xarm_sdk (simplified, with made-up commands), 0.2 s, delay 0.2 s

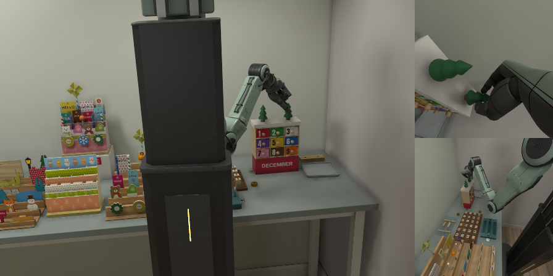R 529 -406 296, -1 -61 -79, 99 -10 6, 14, tips 20 32 148, 21 78 149, 9 53 78, -13 51 69. Base. Camera -1219 -98 781, 94 3 -33, 1 -100 -5
arm.set_servo_cartesian([529.3, -405.9, 295.5, 175.8, 37.6, 81.9])
arm.set_gripper_position(105)
arm.move_thumb(20.0, 32.3, 148.1)
arm.move_index(20.7, 78.2, 149.5)
arm.move_middle(8.6, 53.0, 77.6)
arm.move_ring(-13.4, 50.8, 69.2)
base.move(0.0, 0.0, 0.0)

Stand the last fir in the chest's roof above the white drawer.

arm.set_servo_cartesian([529.3, -406.1, 305.6, 175.7, 37.6, 81.8])
arm.set_gripper_position(138)
arm.move_thumb(19.9, 29.2, 148.6)
arm.move_index(20.1, 82.7, 150.0)
arm.move_middle(7.5, 52.6, 88.4)
arm.move_ring(-13.4, 48.9, 79.1)
base.move(0.1, 0.0, 0.0)
